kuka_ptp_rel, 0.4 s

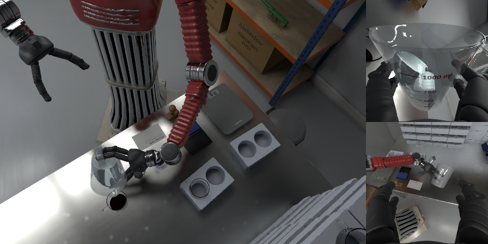R joints 49 41 -38 135 69 -78 106, 426 -50 370, 35 66 -66, 86 -51 -5, 126, tips 18 -74 147, 18 74 147, -18 74 147, -18 -74 147. L joints 30 22 -31 62 -64 55 -131, 600 75 109, 33 -93 -19, -51 -34 79, 111, tips 18 58 147, 18 -68 148, -18 -62 147, -18 57 147. Torso joints 508. Camera 863 338 1098, -45 -2 -89, -15 99 5

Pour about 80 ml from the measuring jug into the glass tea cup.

R: PTP_REL {A1 0.03, A2 -0.04, A3 -0.03, A4 0.08, A5 -0.05, A6 -0.06, A7 0.10}
L: PTP_REL {A1 1.30, A2 -1.38, A3 0.18, A4 -4.77, A5 2.68, A6 3.40, A7 2.29}
L: GRIP(96.0)
